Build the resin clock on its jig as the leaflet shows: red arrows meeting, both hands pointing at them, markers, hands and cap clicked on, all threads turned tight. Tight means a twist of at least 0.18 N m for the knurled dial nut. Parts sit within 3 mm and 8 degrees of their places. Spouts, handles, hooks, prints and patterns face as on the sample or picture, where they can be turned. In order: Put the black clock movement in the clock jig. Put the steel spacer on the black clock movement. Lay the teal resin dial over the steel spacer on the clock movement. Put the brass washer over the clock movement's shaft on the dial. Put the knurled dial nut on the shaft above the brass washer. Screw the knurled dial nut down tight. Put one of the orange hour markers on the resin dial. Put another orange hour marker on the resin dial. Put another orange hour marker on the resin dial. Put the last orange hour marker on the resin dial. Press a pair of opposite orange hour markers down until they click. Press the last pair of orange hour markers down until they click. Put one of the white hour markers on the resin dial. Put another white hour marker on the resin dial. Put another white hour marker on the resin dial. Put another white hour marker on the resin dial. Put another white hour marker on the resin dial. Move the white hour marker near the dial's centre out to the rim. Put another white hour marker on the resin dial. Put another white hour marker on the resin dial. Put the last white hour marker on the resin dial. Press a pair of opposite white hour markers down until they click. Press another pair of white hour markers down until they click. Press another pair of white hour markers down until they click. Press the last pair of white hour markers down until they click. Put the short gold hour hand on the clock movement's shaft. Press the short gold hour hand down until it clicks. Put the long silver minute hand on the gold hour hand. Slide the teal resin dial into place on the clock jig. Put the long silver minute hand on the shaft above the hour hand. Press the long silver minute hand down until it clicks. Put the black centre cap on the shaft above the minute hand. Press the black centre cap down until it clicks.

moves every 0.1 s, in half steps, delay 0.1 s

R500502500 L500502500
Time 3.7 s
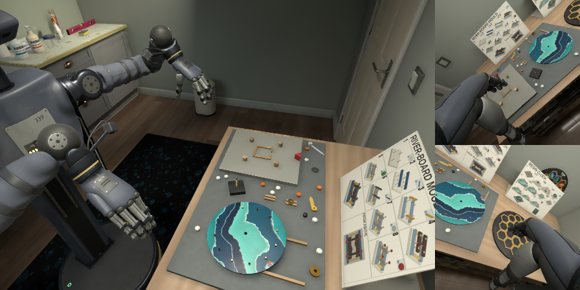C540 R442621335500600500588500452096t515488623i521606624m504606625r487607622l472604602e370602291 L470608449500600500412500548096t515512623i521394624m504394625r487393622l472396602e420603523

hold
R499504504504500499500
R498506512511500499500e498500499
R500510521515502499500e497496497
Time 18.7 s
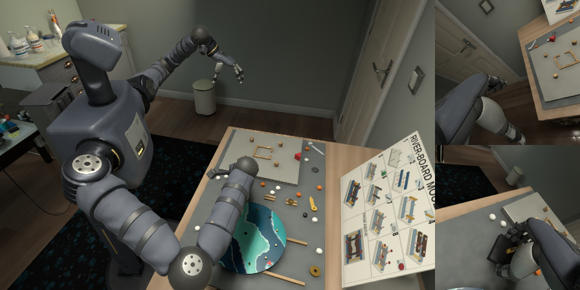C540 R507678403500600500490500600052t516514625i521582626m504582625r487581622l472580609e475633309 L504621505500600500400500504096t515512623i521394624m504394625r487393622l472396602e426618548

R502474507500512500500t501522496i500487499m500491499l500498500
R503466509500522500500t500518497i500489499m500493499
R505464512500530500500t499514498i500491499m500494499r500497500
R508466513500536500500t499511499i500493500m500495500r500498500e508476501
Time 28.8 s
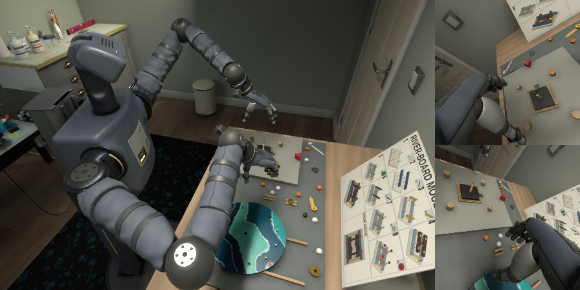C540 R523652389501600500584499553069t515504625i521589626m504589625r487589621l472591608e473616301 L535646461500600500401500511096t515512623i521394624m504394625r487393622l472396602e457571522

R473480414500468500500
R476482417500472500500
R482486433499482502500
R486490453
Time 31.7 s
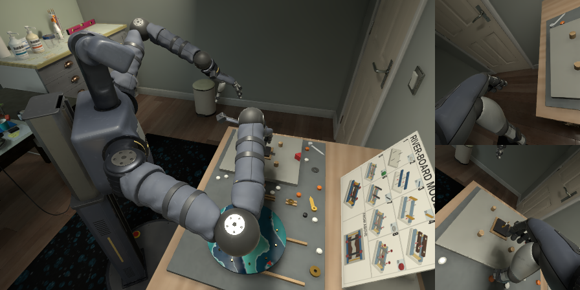C540 R524647427500600500535500594069t515504625i521589626m504589625r487589621l472591608e508617329 L498645517500600500406500466096t515512623i521394624m504394625r487393622l472396602e398571538

B500500570
B500500563
B499500557
B500501545
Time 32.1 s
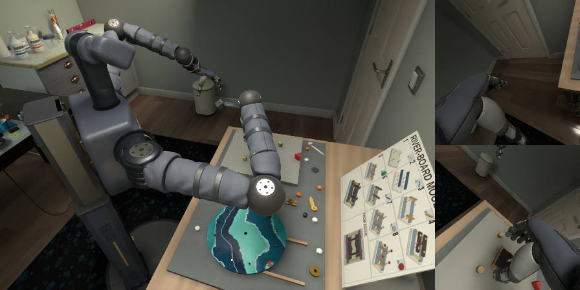C540 R520647450499600501516499599069t515504625i521589626m504589625r487589621l472591608e522616354 L477644533500600501414500448096t515512623i521394624m504394625r487393622l472396602e373573537

L484508518 B500501533
R488498505 B500501521
B500501509
R506504489 L505498491
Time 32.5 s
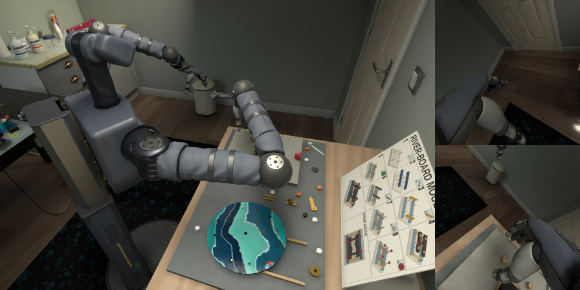C540 R513646464500600500507500600069t515504625i521589626m504589625r487589621l472591608e526616364 L463646542501600500420501441096t515512623i521394624m504394625r487393622l472396602e363573535

L505502497 B500501500
B500501502
B500501505
R491496503501500498500 B500501508
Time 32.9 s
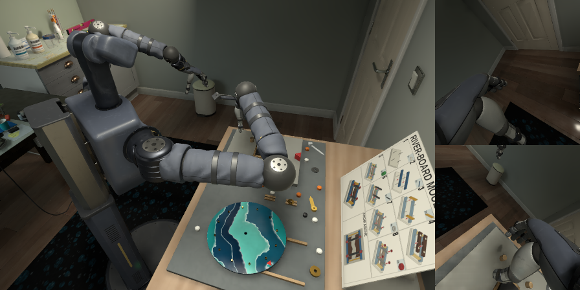C540 R515647463500600500507500600069t515504625i521589626m504589625r487589621l472591608e527616364 L464646542500600500420500440096t515512623i521394624m504394625r487393622l472396602e363573535

R496500499 B500501509
B500501510
B500501511
B500501512
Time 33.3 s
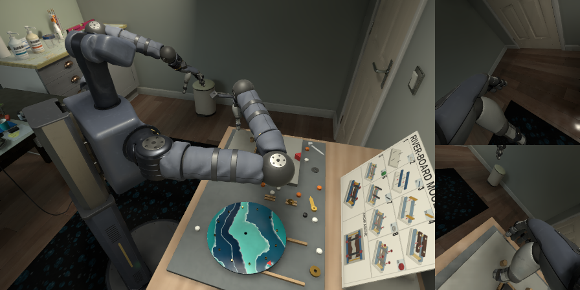C540 R513647466500600501504499600069t515504625i521589626m504589625r487589621l472591608e527616367 L461645543500600500421500439096t515512623i521394624m504394625r487393622l472396602e360573534

B500501513
B500501514
B500501516
B500501516
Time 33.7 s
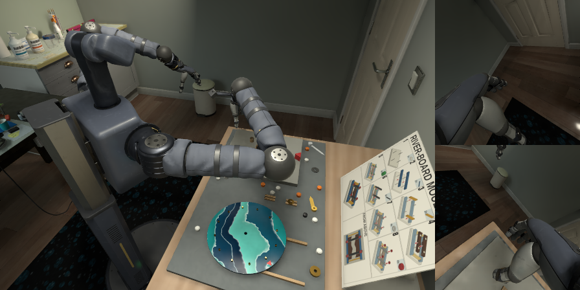C540 R510647471500600501500499600069t515504625i521589626m504589625r487589621l472591608e530616374 L455645546500600500424500435096t515512623i521394624m504394625r487393622l472396602e354573532

B500501517
B500501517
B500501517
B500501517
